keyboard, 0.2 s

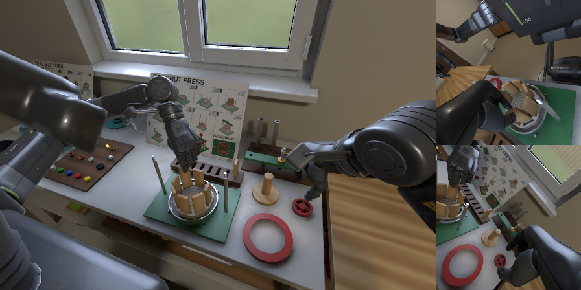R 166 330 262, 0 100 0, -10 0 100, 21, tips 15 22 124, 15 72 125, 6 43 74, -10 40 66, -21 39 60. L -115 417 408, 2 100 -3, -49 4 87, 0, tips 15 -38 125, 16 -57 126, 7 -44 67, -10 -41 59, -21 -41 54. Base. Camera 1288, -2 64 77, 100 4 0

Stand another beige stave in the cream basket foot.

L> d1 f1 w3 i1 e1 j1
